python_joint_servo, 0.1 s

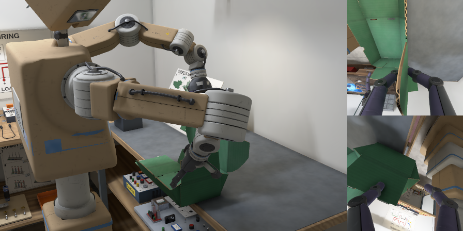R joints 89 56 -113 124 -32 1 -52, 318 -148 127, 6 65 -76, -91 -27 -30, 89, tips 0 -55 146, 0 51 147. L joints 111 -1 -130 56 -38 51 -9, 498 36 228, -7 -39 -92, 100 2 -8, 0, tips 0 11 144, 0 -2 144. Torso joints 581. Base. Camera -185 -1086 659, 42 85 -30, 89 -45 -2
right.servo_j([1.548, 0.980, -1.978, 2.158, -0.553, 0.017, -0.905])
right.gripper.move(0.089)
right.move_thumb(0.000, -0.055, 0.146)
right.move_index(0.000, 0.051, 0.147)
left.servo_j([1.935, -0.018, -2.268, 0.977, -0.664, 0.896, -0.164])
left.gripper.move(0.000)
left.move_thumb(0.000, 0.011, 0.144)
left.move_index(0.000, -0.002, 0.144)
torso.move(0.581)
base.move(0.000, 0.000, 0.000)

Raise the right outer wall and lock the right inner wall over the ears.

right.servo_j([1.334, 1.104, -1.993, 2.175, -0.257, -0.010, -1.155])
right.gripper.move(0.092)
right.move_thumb(0.000, -0.056, 0.146)
right.move_index(0.000, 0.052, 0.147)
left.servo_j([1.929, -0.021, -2.271, 0.974, -0.664, 0.898, -0.164])
left.move_thumb(0.000, -0.013, 0.131)
left.move_index(0.000, 0.030, 0.120)
